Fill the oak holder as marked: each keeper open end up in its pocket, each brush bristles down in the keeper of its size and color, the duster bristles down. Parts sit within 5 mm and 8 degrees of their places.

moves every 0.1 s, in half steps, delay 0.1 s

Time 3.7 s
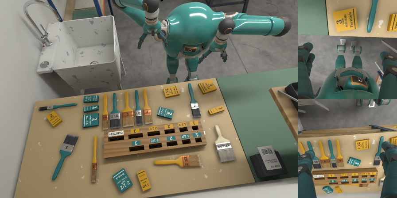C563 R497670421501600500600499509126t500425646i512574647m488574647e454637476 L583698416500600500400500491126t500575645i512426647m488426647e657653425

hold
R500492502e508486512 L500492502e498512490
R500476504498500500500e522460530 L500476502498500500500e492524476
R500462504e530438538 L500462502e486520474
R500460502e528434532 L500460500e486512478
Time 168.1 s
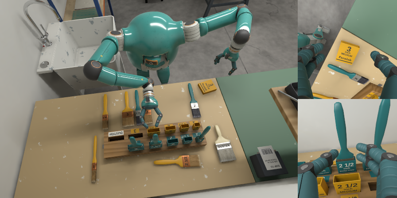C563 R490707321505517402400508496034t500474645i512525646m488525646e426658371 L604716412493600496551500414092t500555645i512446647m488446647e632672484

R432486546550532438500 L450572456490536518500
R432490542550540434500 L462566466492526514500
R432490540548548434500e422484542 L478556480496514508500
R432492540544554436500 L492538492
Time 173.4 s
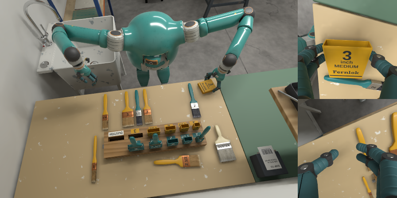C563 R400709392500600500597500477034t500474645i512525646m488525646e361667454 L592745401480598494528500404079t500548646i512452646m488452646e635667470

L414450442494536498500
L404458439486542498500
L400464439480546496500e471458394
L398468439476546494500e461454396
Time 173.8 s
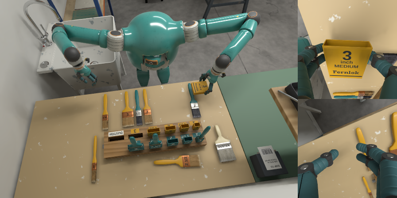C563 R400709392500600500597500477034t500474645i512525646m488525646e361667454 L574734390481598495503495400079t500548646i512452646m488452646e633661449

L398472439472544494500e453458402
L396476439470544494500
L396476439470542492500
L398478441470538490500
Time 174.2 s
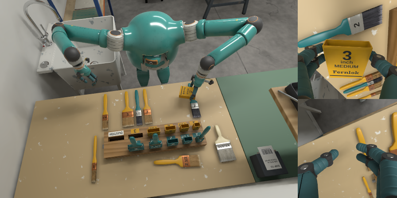C563 R400709392500600500597500477034t500474645i512525646m488525646e361667454 L551727376482597482469477408079t500548646i512452646m488452646e623652427

L396478441470536488500e420470416
L396478439470534486500e410468423
L398480439468532484500e406474431
L398482439466530484500e402482437
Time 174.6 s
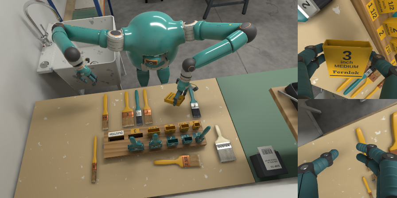C563 R400709392500600501597500477034t500474645i512525646m488525646e361667454 L529723363484593466443463427079t500548646i512452646m488452646e605646408

L398482441466528482500e396484445
L398480439464528478500e388486453
L398484437462528474500e380490461
L398486437462526470500e374494469
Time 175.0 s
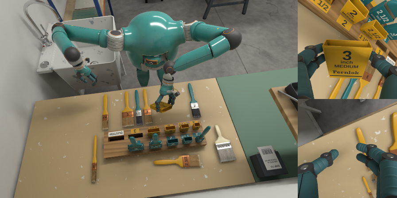C563 R400709392500600501597500477034t500474645i512525646m488525646e361667454 L506718349487583446423457452079t500548646i512452646m488452646e582642395

L402484437458524466500e368498479
L406486435456520460500e362506489
L410490433454518454500e356518499
L414492432452514450500e354530509
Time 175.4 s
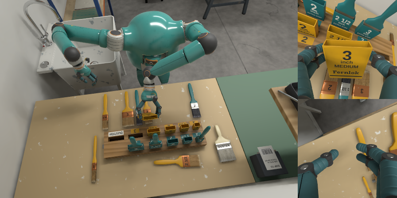C563 R400709392500600500597500477034t500474645i512525646m488525646e361667454 L487716337493569428409466476079t500548646i512452646m488452646e553642390

L426496434456508452500
L440502438462502458500
L462516450474498472500
L484524464486498486500
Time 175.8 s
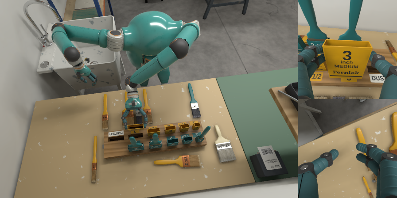C563 R400709392500600500597500477034t500474645i512525646m488525646e361667454 L468714321508539408400499491079t500548646i512452646m488452646e524651392

L500518480
hold
L502500500498500500500
hold
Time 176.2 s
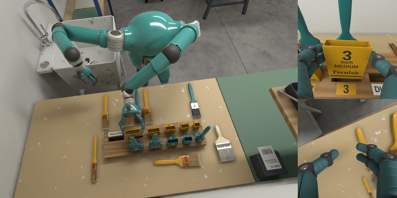C563 R400709392500600500597500477034t500474645i512525646m488525646e361667454 L466717316511533406401504490079t500548646i512452646m488452646e519658392

hold
hold
hold
L502500498
hold
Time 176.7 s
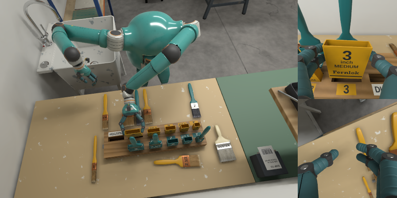C563 R400709392500600500597500477034t500474645i512525646m488525646e361667454 L466717316511532406401504490079t500548646i512452646m488452646e519658392

hold
hold
L500510502502498500500
L500520504
L498522504
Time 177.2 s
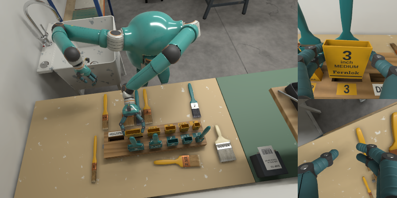C563 R400709392500600500597500477034t500474645i512525646m488525646e361667454 L466719316512533406401504489079t500548646i512452646m488452646e519659392

L500516500500500502500
L500512498
L500508498
L496504496
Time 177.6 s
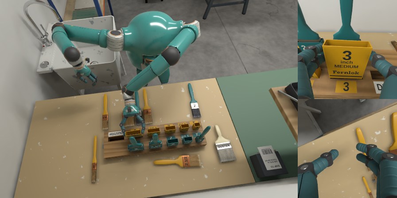C563 R400709392500600500597500477034t500474645i512525646m488525646e361667454 L466722316511533406401503489079t500548646i512452646m488452646e518661392

L494502494
L496504498498500500500
L498506502496500500500
L502510506492500500500
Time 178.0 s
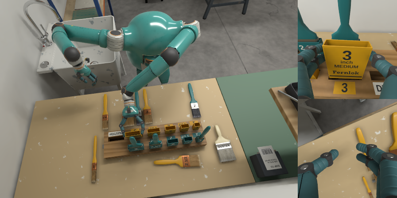C563 R400709392500600500597500477034t500474645i512525646m488525646e361667454 L465723315511532406401503489079t500548646i512452646m488452646e517663392

L502516510488500502500
L502522512486500504500
L502524514486500502500
L502526510490500502500
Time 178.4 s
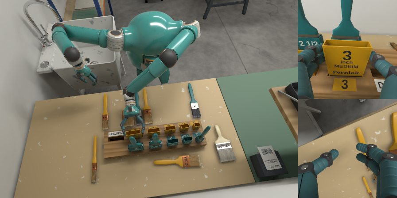C563 R400709392500600500597500477034t500474645i512525646m488525646e361667454 L466726317511525404401501489079t500548646i512452646m488452646e516665392

L502528506494500502500
L502522502496500500500
L500514500
hold
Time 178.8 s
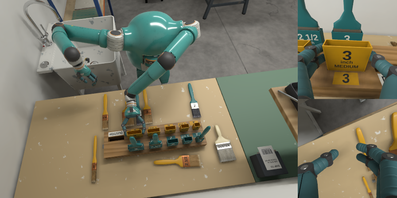C563 R400709392500600500597500477034t500474645i512525646m488525646e361667454 L466731318511520403401500489079t500548646i512452646m488452646e514670392

hold
L500500500
hold
Lt500496500i500503500m500504500
L500502500t500499500i500501500m500501500
Lt500501500i500499500m500499500
L500500502t500502500i500498500m500498500
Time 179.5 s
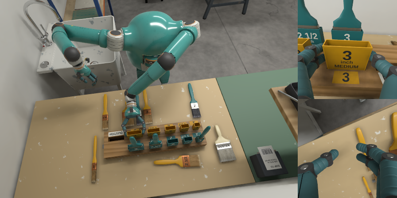C563 R400709392500600500597500477034t500474645i512525646m488525646e361667454 L466732318511520403401500489080t500549645i512451646m488452646e514671392

L500494504t500503500i500496500m500497500
L500486510i500497500
L498476520m500498500
L496462532t500501500e496456512
